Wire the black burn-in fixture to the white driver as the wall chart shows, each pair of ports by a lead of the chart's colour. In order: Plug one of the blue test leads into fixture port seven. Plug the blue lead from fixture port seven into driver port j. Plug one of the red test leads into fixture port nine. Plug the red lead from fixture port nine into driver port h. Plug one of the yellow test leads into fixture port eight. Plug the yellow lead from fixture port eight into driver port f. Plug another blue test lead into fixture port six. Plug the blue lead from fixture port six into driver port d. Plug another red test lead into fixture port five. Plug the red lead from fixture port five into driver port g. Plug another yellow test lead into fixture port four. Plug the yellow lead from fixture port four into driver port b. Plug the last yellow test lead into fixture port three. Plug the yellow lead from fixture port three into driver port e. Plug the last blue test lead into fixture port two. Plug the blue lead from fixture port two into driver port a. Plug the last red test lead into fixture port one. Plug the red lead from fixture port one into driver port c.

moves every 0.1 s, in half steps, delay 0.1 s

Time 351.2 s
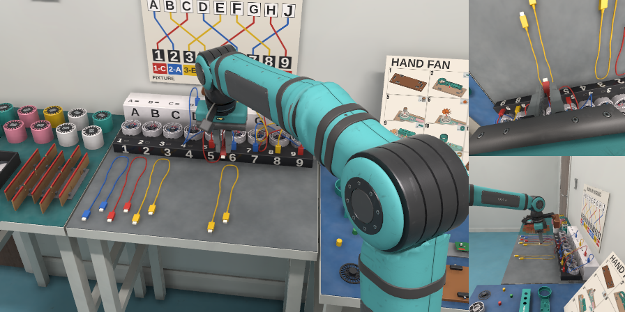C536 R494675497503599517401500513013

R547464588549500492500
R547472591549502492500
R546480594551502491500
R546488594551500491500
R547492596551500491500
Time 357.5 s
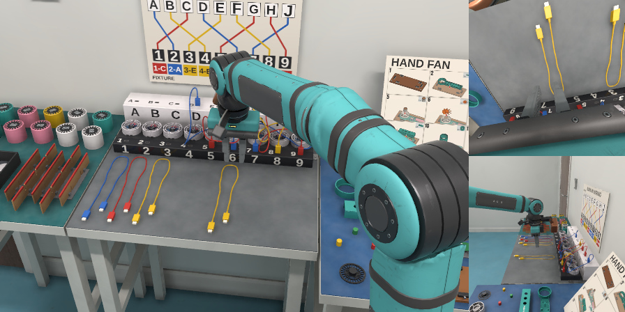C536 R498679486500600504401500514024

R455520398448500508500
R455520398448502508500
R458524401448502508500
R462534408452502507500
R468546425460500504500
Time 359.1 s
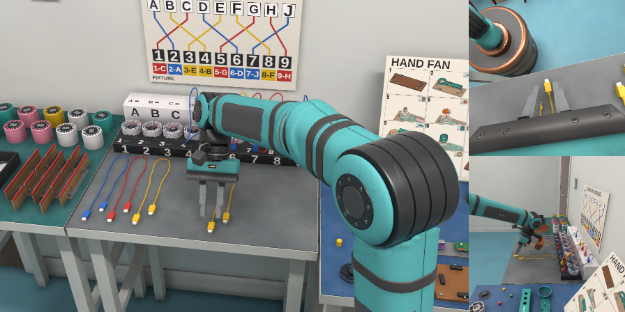C536 R486695457494588454401500514024

R501526497
hold
R501504497
R502500499500500500476
hold
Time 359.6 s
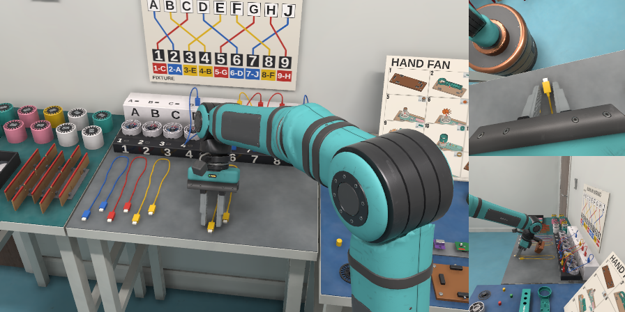C536 R486701457494588454401500514024

hold
hold
R500494500502500499500
R500478504511500498500
R500460514521500496500
R498450530533500496500
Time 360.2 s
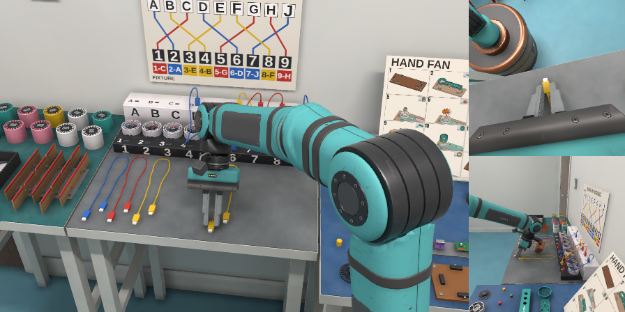C536 R486701457494589454401500514013

R494452547542500495500
R490464561546500494500
R485474569549500492500
R483478573549500492500
R482480576549500492500
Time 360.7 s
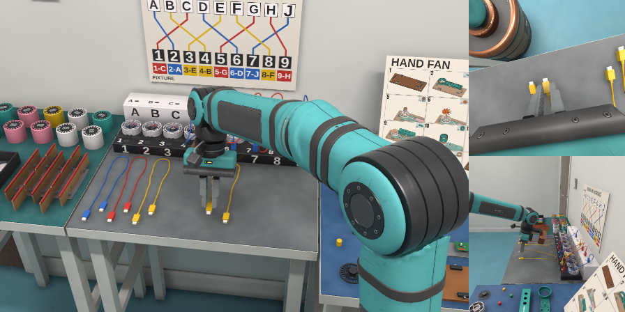C536 R485693466497597478401500514013

R483480577549500492500
R483480577551500494500
R485480576552500492500
R485478576552500492500
R482478576551500491500
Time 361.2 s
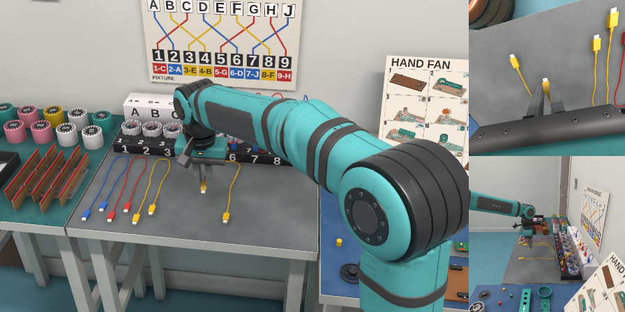C536 R481690481502599511401500514013

R482478576549500492500
R482478576549500492500
R484476575549500492500
R484476575551500491500
R484474575552500492500
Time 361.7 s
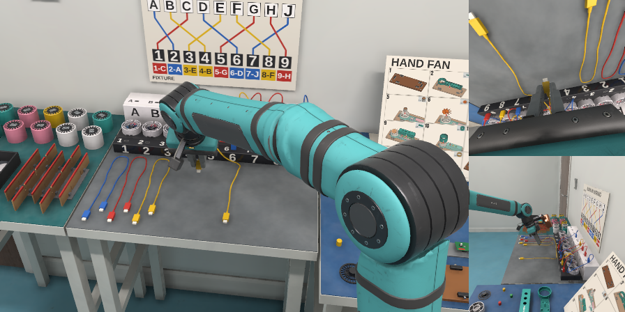C536 R477686496507590542401500515013

R482476576551498494500
R481480574549498492500
R481490574548498493500
R484500575545500492500
R484512575542500495500
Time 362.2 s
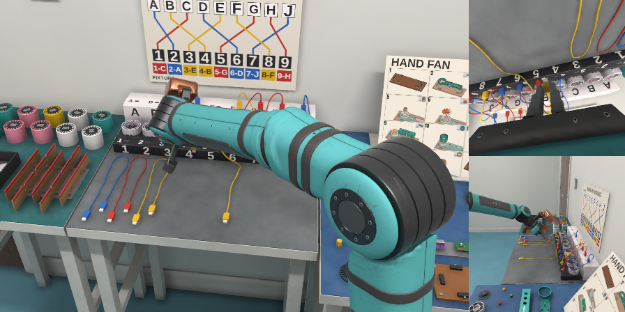C536 R474682510510571569401500514013

R484520575539500494500
R486524566534498494500
R488522555528498496500
R492514536519498497500
hold
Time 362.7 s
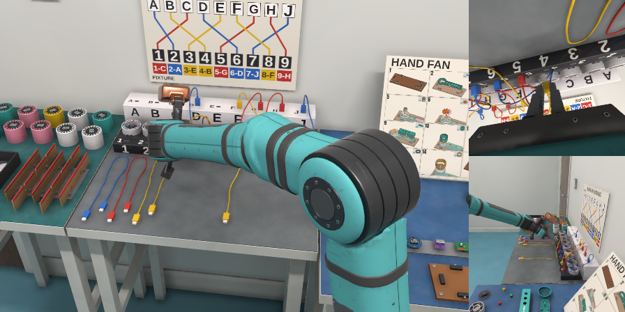C536 R470686524512551585401500514013

hold
hold
hold
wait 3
R502504496
R501512494500502500500
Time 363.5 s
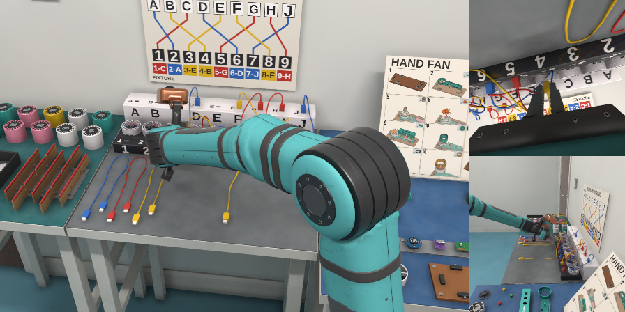C536 R470687527512547587401500514013

R501516494
R501518497
R502516499
R502516499
R502516499
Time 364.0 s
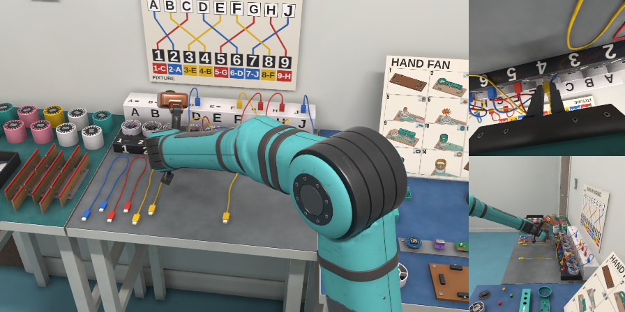C536 R470690526513547587401500515013

R501518497
R501524497
R501530497
R502532499
hold
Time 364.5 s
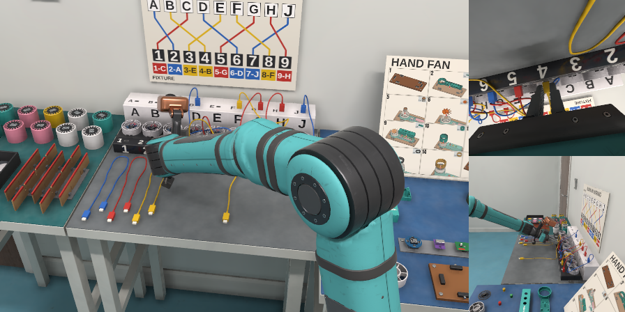C536 R470692526513545588401500515013

hold
hold
R502508499
R502496499
R502494499
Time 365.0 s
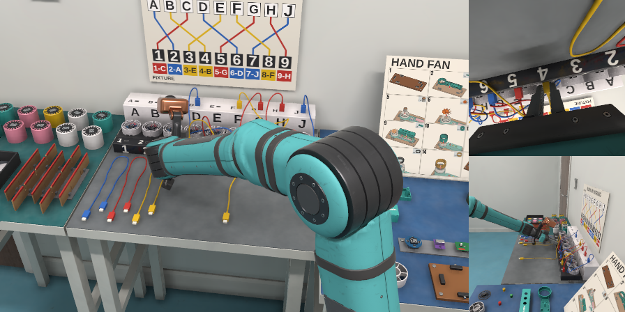C536 R470692526513545588401500515013

hold
hold
hold
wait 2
R501494497502500499511
hold
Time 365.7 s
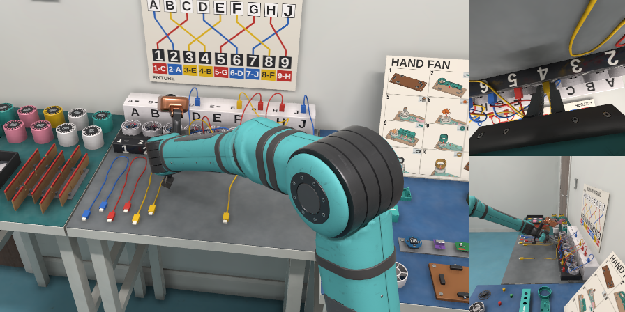C536 R470692526513548587401500515013

hold
hold
R500494488494500502500
R498488468486500504500
R499484446473500506500
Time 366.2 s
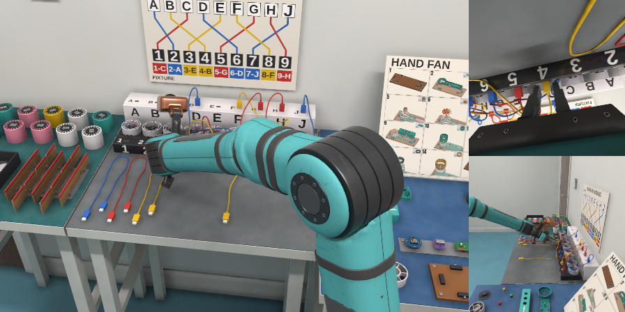C536 R469692526513547587401501515024

R505484430464500507500
R512490426455500508500
R520492428451500508500
R525496432449500509500
R529496434449500509500
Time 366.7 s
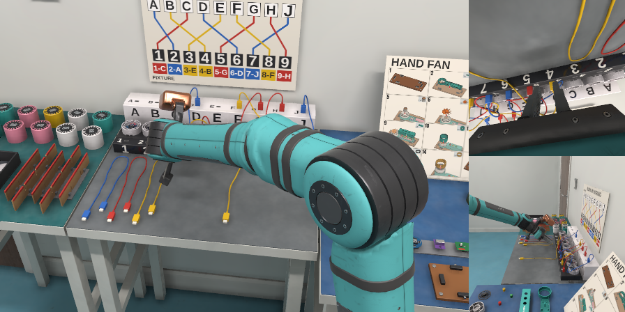C536 R471690514512566574401501515024

R530498433449500509500
R530498433449500509500
R529496431449500509500
R529494431449500509500
R529494431449500509500
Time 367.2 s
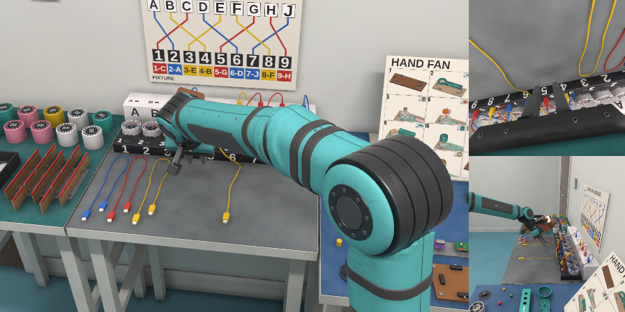C536 R477690502508588548401501515024

R529494431449500509500
R531492430449500509500
R531490430449500509500
R531490430449500509500
R531490430449500509500
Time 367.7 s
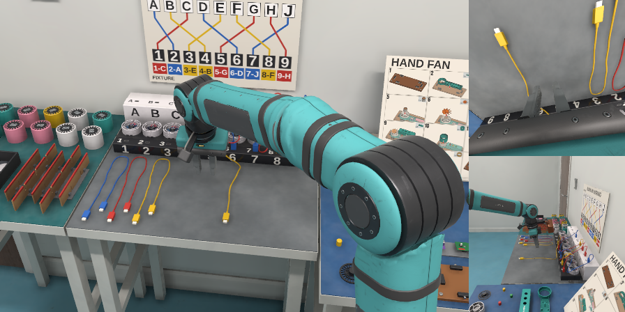C536 R483689489502599516401500514024

R531490430448500508500
R532488432448500508500
R532486432449500506500
R532486432449502506500
R530494433451502508500
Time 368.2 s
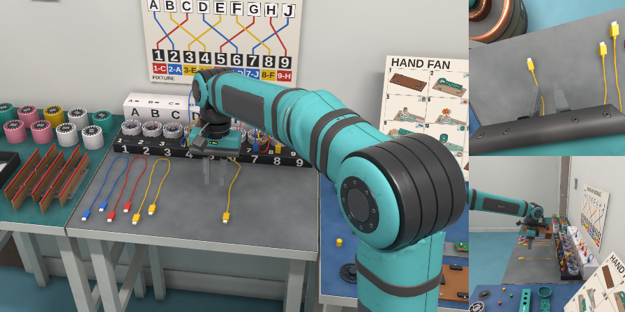C536 R489687476497598482401500514024

R528508437452500507500
R525526450463500505500
R517544468475500502500
R508544483
R505532492
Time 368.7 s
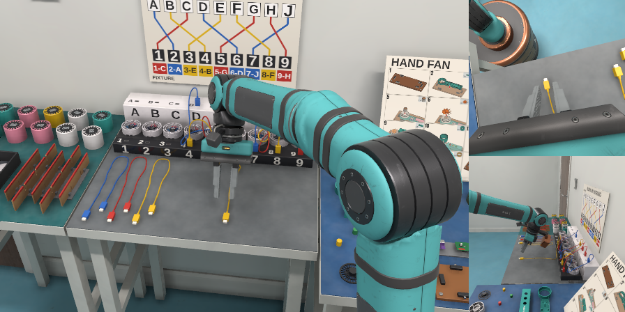C536 R494689465493589455401500514024

hold
hold
hold
hold
R502518499
R502534499
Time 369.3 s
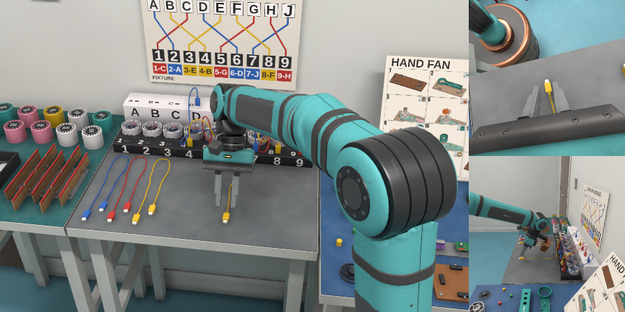C536 R494693464493588453401500515024

R502544499
R501540497
R501526497
R501512497
hold
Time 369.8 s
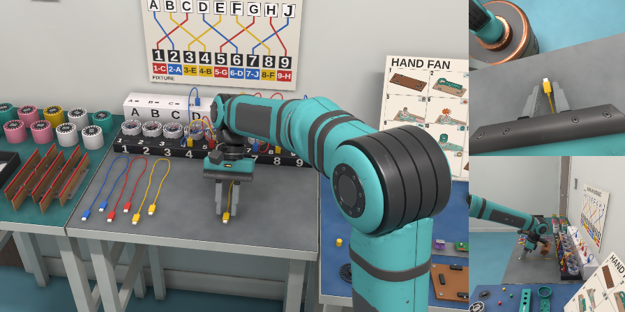C536 R494700464493588453401500515024

R500500500501500502476
hold
hold
R501498497
R500494500502500499500
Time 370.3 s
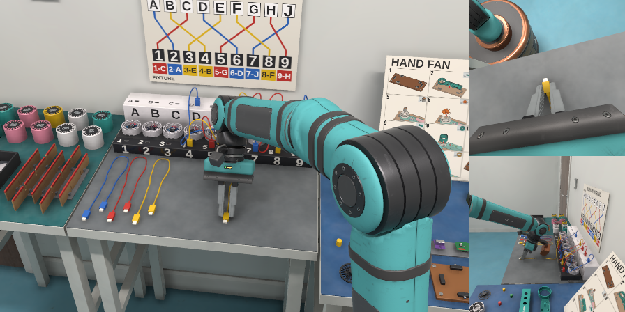C536 R494701464493588453401500515013

R499474510511500498500
R498450523521500496500
R488432544532500494500
R476426563541500493500
R462432582547500491500
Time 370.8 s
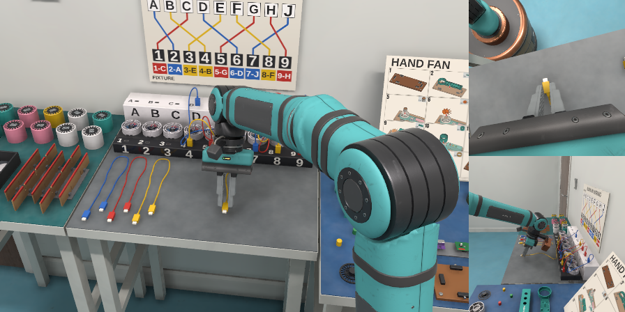C536 R493694468495593463401500515013

R450438592549500492500
R445440595549500492500
R442442599551500494500
R442442599551498494500
R442442599552500492500
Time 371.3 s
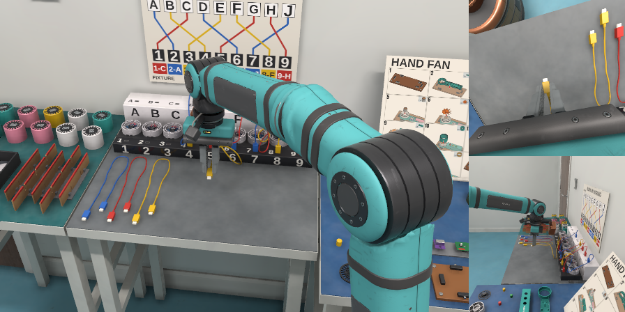C536 R484683486500600494401500515013

R442442599552500492500
R442446602551500491500
R441450605549500492500
R442456606549500492500
R442466609551500494500
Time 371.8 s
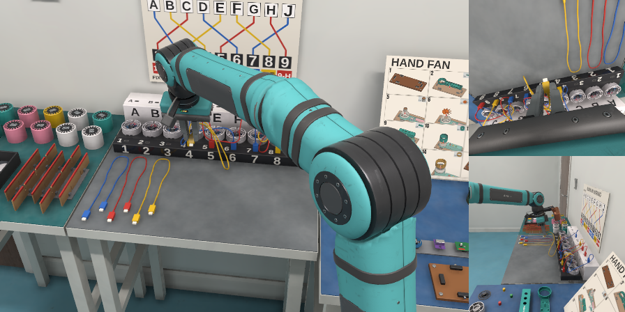C536 R472672506505596527401501515013

R442474609552500492500
R444482612552498492500
R442488613551498491500
R443490615551500491500
R442494616552500492500
